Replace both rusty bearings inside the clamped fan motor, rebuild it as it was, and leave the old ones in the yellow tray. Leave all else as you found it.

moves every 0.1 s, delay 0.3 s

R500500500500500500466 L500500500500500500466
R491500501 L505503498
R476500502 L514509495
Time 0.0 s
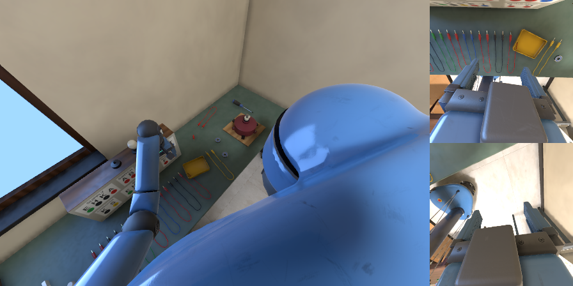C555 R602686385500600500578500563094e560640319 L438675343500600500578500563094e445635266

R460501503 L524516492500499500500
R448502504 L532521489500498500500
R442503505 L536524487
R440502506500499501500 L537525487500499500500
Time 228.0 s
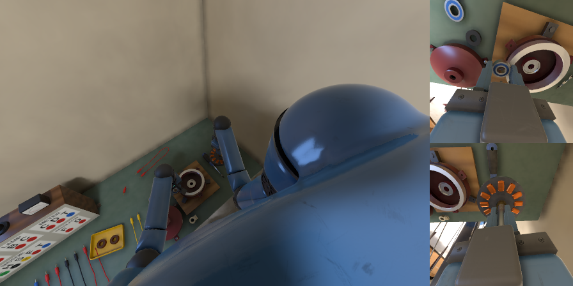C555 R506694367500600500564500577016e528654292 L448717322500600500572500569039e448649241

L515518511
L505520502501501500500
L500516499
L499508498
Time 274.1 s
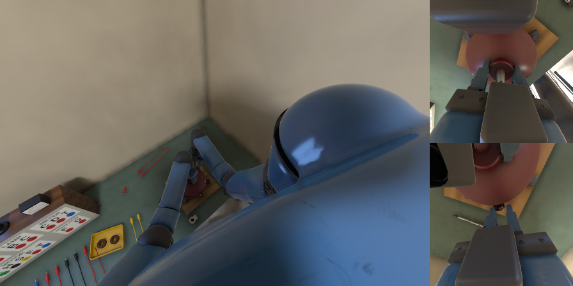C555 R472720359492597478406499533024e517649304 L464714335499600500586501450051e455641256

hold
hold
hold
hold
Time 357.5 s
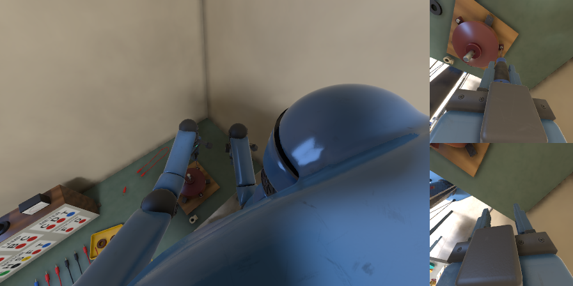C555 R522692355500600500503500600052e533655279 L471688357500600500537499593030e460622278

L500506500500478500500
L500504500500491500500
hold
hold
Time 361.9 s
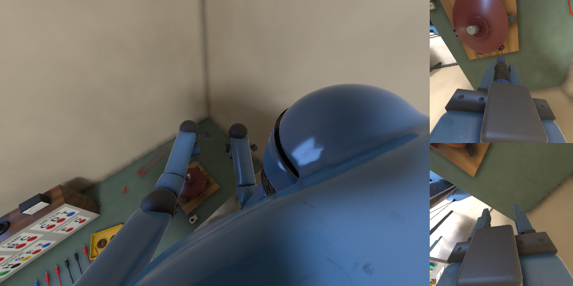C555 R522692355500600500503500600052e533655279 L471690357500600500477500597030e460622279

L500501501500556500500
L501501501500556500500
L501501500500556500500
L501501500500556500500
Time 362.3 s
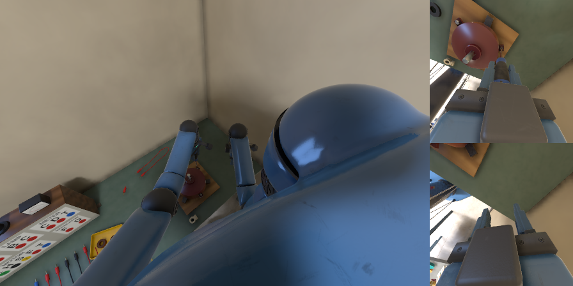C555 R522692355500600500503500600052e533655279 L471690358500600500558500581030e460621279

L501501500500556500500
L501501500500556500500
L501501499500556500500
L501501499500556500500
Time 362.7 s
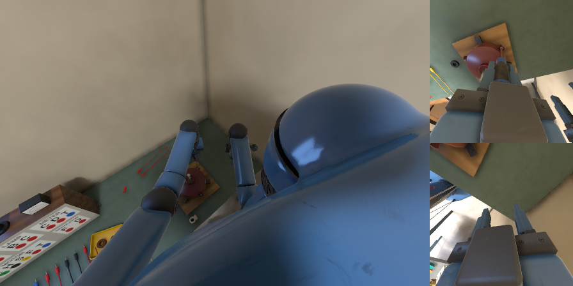C555 R522692355500600500503500600052e533655279 L472690358500600500599500510030e460621279

L501501499500556500500
L500501499500556500500
L500501499500556500500
L500501499500555500500
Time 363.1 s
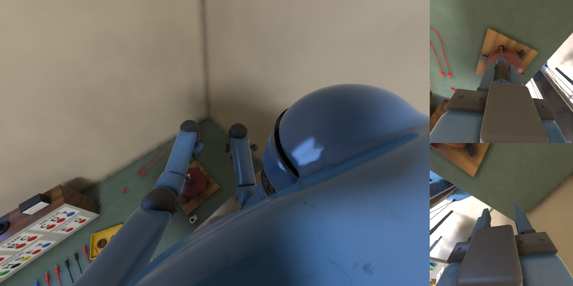C555 R522692355500600500503500600052e533655279 L472690358500600500573500432030e460621279

L500501499501556500500
L500501498501556500500
L500501499501554500500
L500501500500547500500
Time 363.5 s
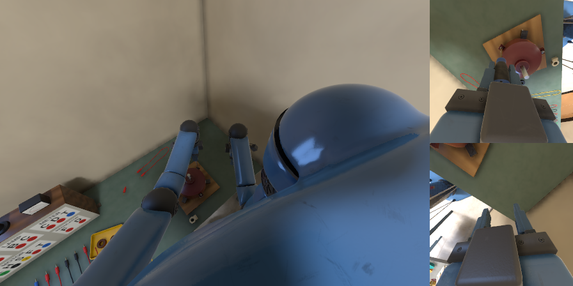C555 R522692355500600500503500600052e533655279 L472690357500600500498500400030e460621279

L500501500500540500500
L499501500500536500500
L499501500501533500500
L500501500501521500500
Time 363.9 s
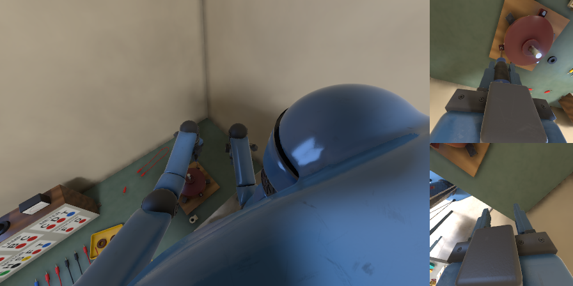C555 R522692355500600500503500600052e533655279 L472690357500600500430500428030e460622279

hold
L500501499500503500500
hold
hold
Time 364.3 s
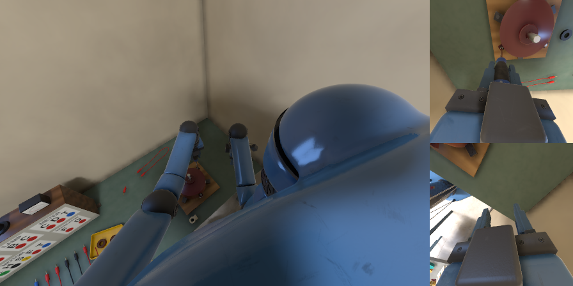C555 R522692355500600500503500600052e533655279 L472690357500600500409500458030e460623278

L500500500500498500500
L500499501500494500500
L500496501
L500491501500498500500
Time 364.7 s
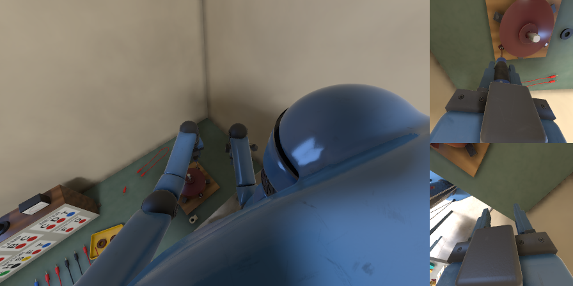C555 R522692355500600500503500600052e533655279 L472690357500600501409500458030e460623278

L499483500500496500500
L498478499500491500500
L495484495500474500500
L491493492500457500500
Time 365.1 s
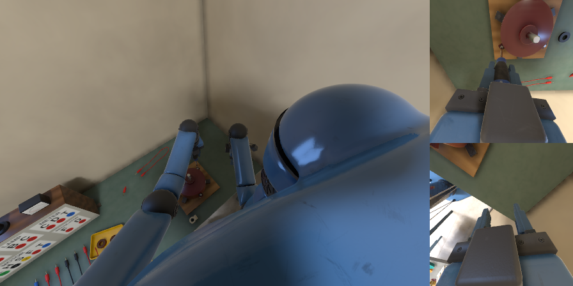C555 R522692355500600500503500600052e533655279 L472688357500600500412500453030e460623278

L489498491499449500500
L489498491500447500500
L490498491500446500500
L490498491500446500500
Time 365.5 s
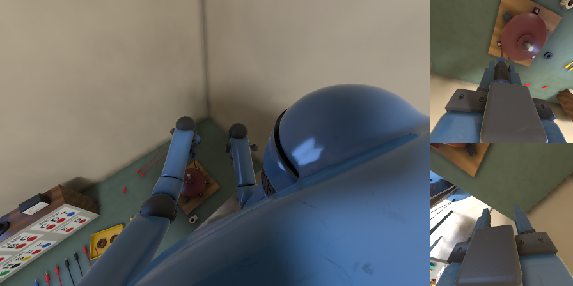C555 R522692355500600500503500600052e533655279 L469682355500600501443501418030e458625276

L490498491500446499500
L490499491500446499500
L489499491499446500500
L489498491499446500500
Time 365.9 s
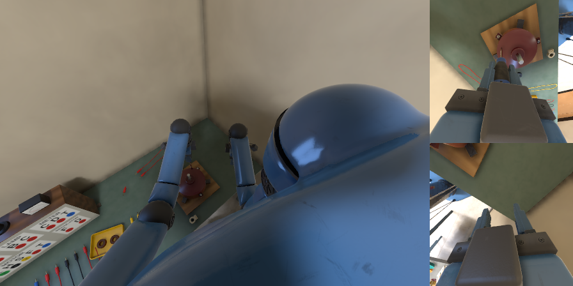C555 R522692355500600500503500600052e533655279 L464681351500600501520501402030e456630272

L490498491500446500500
L490498491500446500500
L489499490500446500500
L490499491500446500500
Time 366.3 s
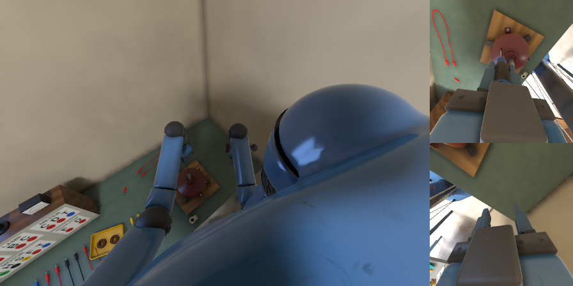C555 R522692355500600500503500600052e533655279 L460681347500600500586500448030e454633268

L490500491500446500500
L489501491500445499500
L489501491500446499500
L490501491500446500500
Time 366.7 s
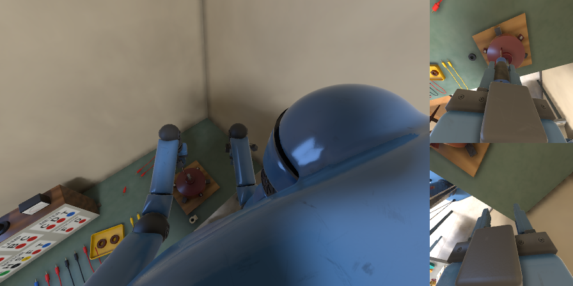C555 R522692355500600500503500600052e533655279 L455680343500600501596500527030e452636265

L490501491500446500500
L490501491500446500500
L490501491500446500500
L489501491500446500500
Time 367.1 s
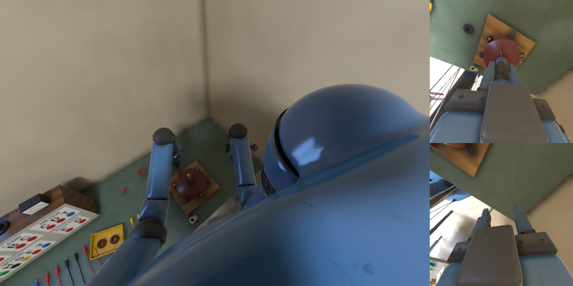C555 R522692355500600500503500600052e533655279 L451681339500600501545499589030e450639261

L489501491499446500500
L490500491500446500500
L490501491500446500500
L490502491500449500500
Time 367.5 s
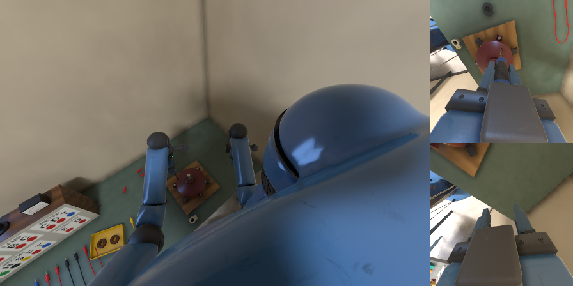C555 R522692355500600500503500600052e533655279 L446682335500600500466500594030e448641257

L492506493500461500500
L495509496500475500500
L498507498500488500500
hold
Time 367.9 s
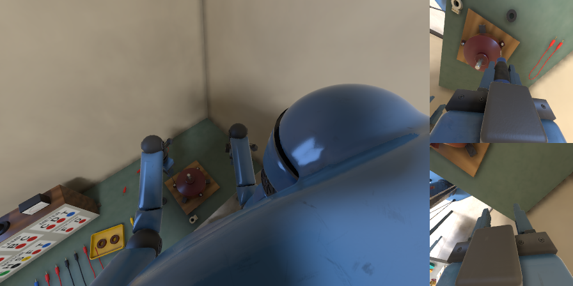C555 R522692355500600500503500600052e533655279 L442683331500600500410500543030e447643254

hold
hold
L501505500
L501510500
L500510499
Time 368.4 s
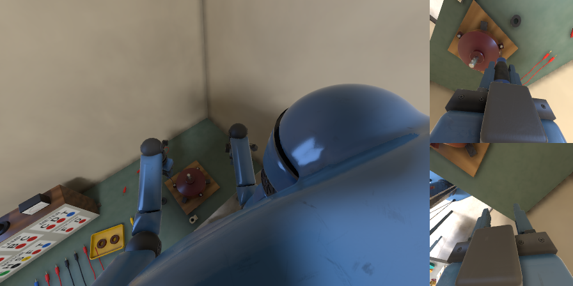C555 R522692355500600500503500600052e533655279 L441685331500600500404500528030e446644253

L500507500
L500504500
hold
hold
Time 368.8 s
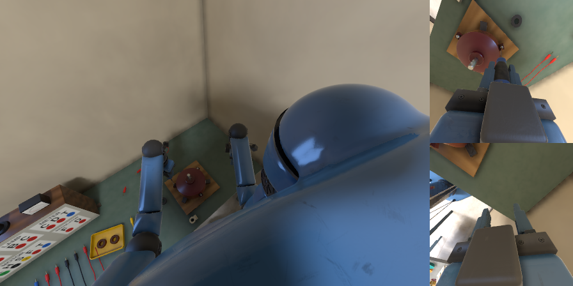C555 R522692355500600500503500600052e533655279 L441688331500600500404500529030e446644252

hold
L500502500500524500500
L500502500500549500500
L500502500500559500500
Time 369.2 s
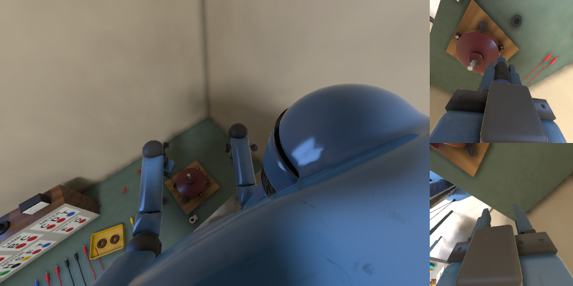C555 R522692355500600500503500600052e533655279 L441689331500600500404500529030e446644252

L500502500500560500500
L500502500500560500500
L500502500500560500500
L500502500500560500500
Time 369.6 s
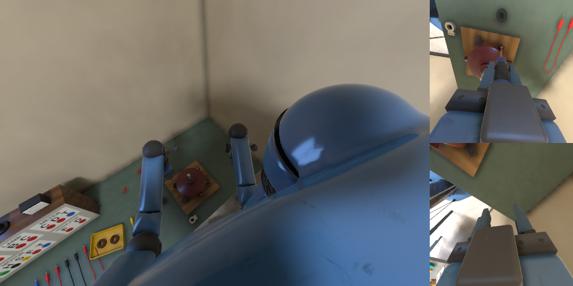C555 R522692355500600500503500600052e533655279 L441689331500600500445500583030e446644252

L500502500500560500500
L500502500500560500500
L500502500500560500500
L500502500500560500500
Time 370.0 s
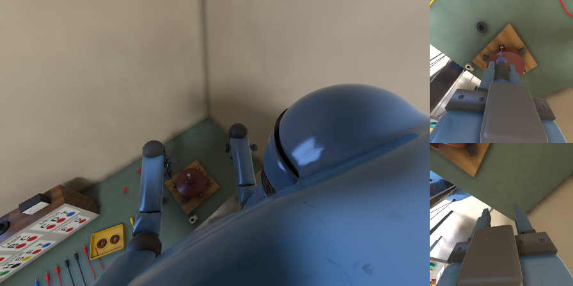C555 R522692355500600500503500600052e533655279 L441689331500600500530500595030e446644252

L500502500500560500500
L500502500500560500500
L500501500500556500500
L500498500500536500500
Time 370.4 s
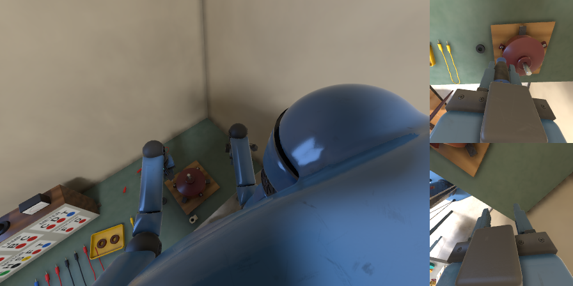C555 R522692355500600500503500600052e533655279 L441689331500600500593500536030e446644252

L500495500500509500500
L500494500500477500500
L500497500500453500500
L500499499500443500500
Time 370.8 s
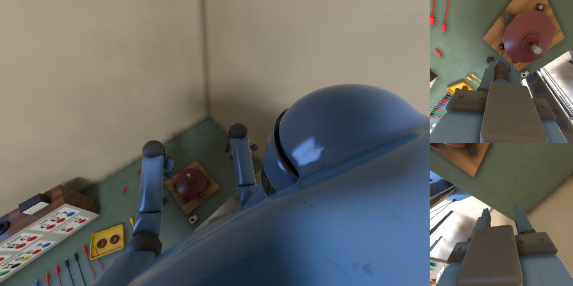C555 R522692355500600500503500600052e533655279 L441689331500600500596500473030e446644252

L500499499500441500500
L500499500501441500500
L500500500501441500500
L500500500500441499500
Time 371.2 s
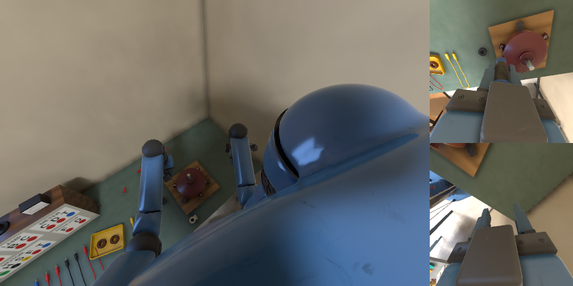C555 R522692355500600500503500600052e533655279 L441688331500600500591500540030e446644252

L500499500500441499500
L500499500500441500500
L500500499500440500500
L500500499500440500500
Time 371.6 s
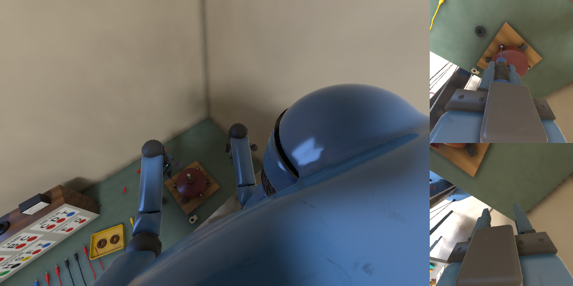C555 R522692355500600500503500600052e533655279 L441688331500600500526500597030e446644252

L500499500500441500500
L500499500500441500500
L500500500500444500500
L500503500500460500500
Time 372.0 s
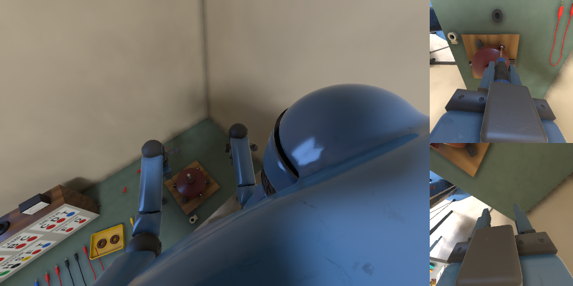C555 R522692355500600500503500600052e533655279 L441688331500600500440500580030e446644252

L501506500500478500500
L501505499500491500500
hold
hold
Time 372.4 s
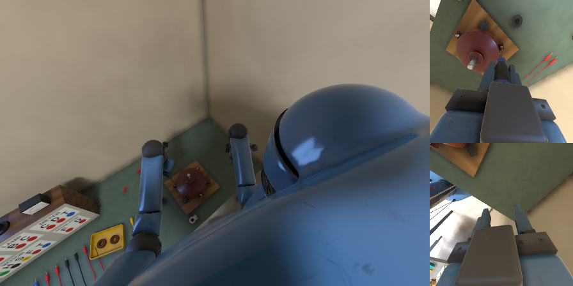C555 R522692355500600500503500600052e533655279 L441689331500600500403500523030e446644252

L500502500500500500500
hold
L500502500500504500500
L500502500500525500500
L500502500500548500500
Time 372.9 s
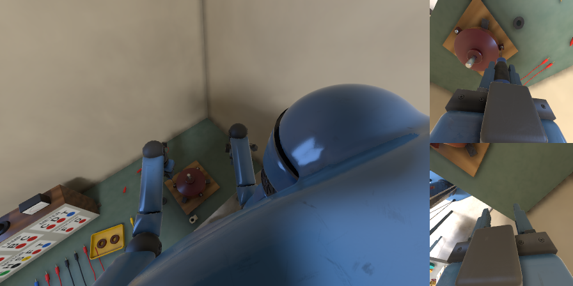C555 R522692355500600500503500600052e533655279 L441689331500600500402500518030e446644252

L500502500500558500500
L500502500500560500500
L500502500500561500500
L500502500500561500500
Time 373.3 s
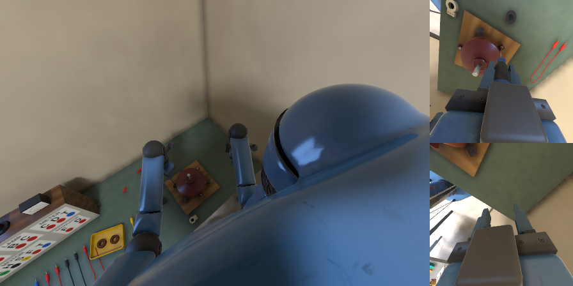C555 R522692355500600500503500600052e533655279 L441689331500600500420500561030e446644252

L500502499500561500500
L500502499500561500500
L500502500500560500500
L500502500500560500500
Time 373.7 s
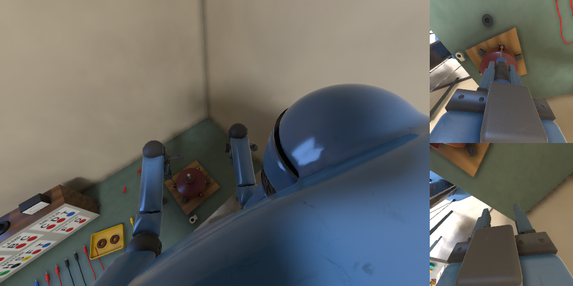C555 R522692355500600500503500600052e533655279 L441689331500600500498500600030e446644252

L500502500500561500500
L500502500500561500500
L500502500500561500500
L500502500500561500500
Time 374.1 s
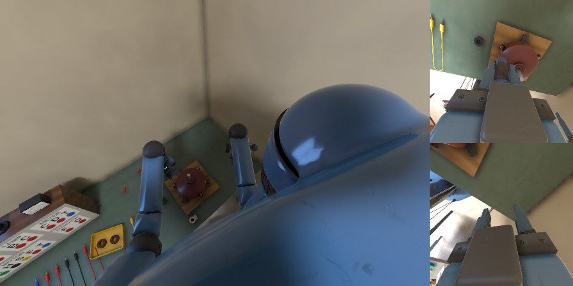C555 R522692355500600500503500600052e533655279 L441689331500600500577500564030e446644252

L500502500500560500500
L500501500500556500500
L500498500500536500500
L500495500500510500500
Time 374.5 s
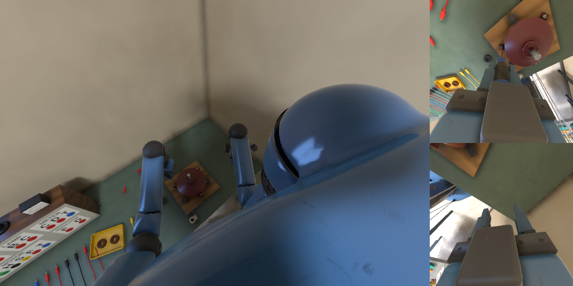C555 R522692355500600500503500600052e533655279 L441689331500600500598500479030e446644252

L500494500500478499500
L500497500500453500500
L500499500500443500500
L500499500500441500500
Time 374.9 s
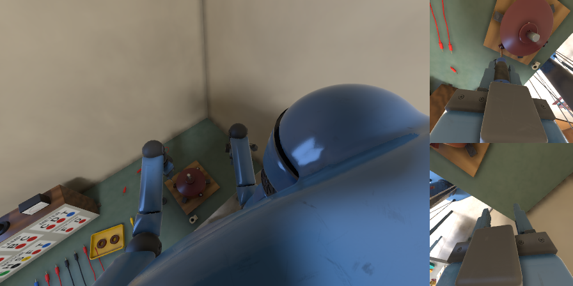C555 R522692355500600500503500600052e533655279 L441688331500600500584500447030e447644252

L500499500500441500500
L500500500500441500500
L500500500500440500500
L500499499500440500500
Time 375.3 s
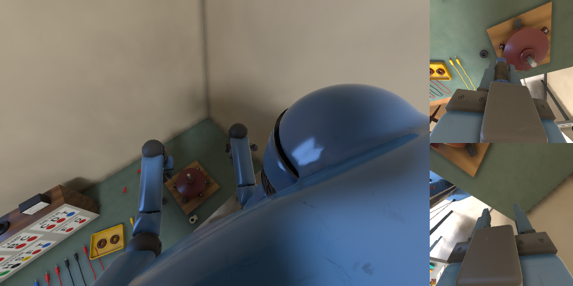C555 R522692355500600500503500600052e533655279 L441688331500600500596500529030e446644252

L500499499501441500500
L500500499501441500500
L500500500500441499500
L500499500500441499500
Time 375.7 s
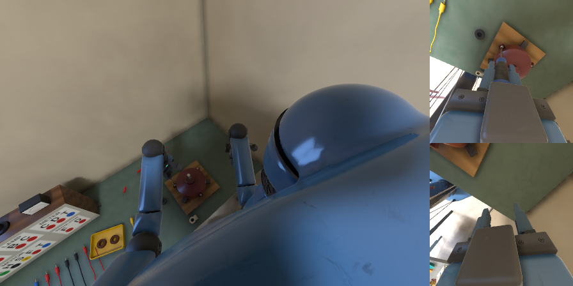C555 R522692355500600500503500600052e533655279 L441688331500600500537500593030e446644252

L500499500500441500500
L500500499500444500500
L500504499500460500500
L500506500500478500500
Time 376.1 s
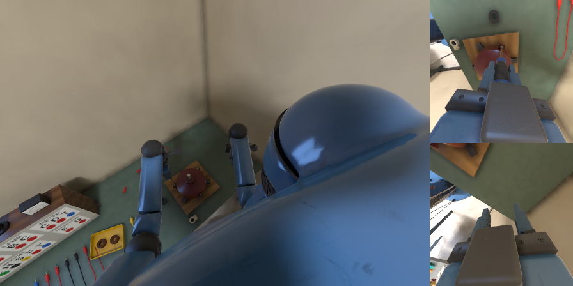C555 R522692355500600500503500600052e533655279 L441688331500600500451500587030e446644252

L501504500500491500500
L501502500500497500500
hold
L500502500
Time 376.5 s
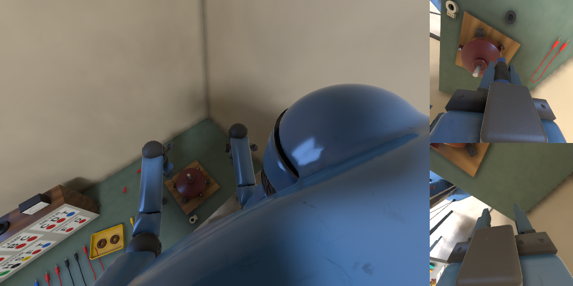C555 R522692355500600500503500600052e533655279 L441689331500600500414500552030e446644252

L500502500500505500500
L500502500500526500500
L500502500500548500500
L500502500500558500500
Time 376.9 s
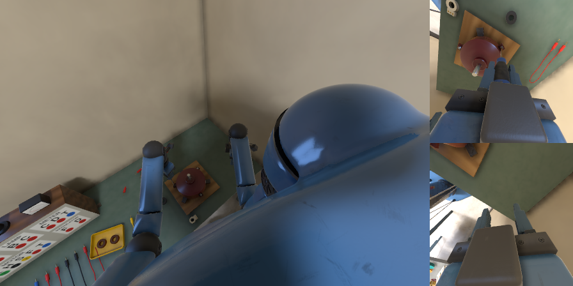C555 R522692355500600500503500600052e533655279 L441689331500600500414500551030e446644252

L500502500500560500500
L500502500500560499500
L500502500500560499500
L500502500500561500500
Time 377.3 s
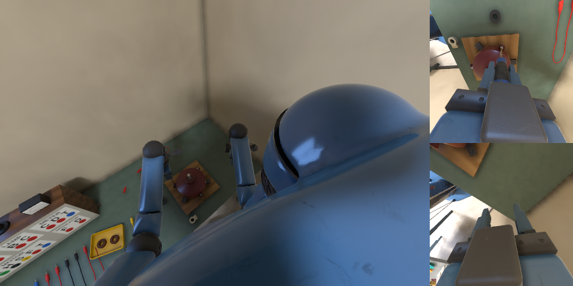C555 R522692355500600500503500600052e533655279 L441689331499600500466500594030e446644252

L500502500500561500500
L500502500500561500500
L500502500500560500500
L501502500500560500500
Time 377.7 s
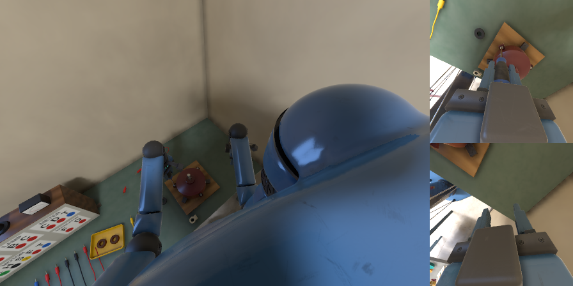C555 R522692355500600500503500600052e533655279 L441689331500600500553500585030e446644252

L501502500500561500500
L500502500500561500500
L500501500500556500500
L500498500500535500500
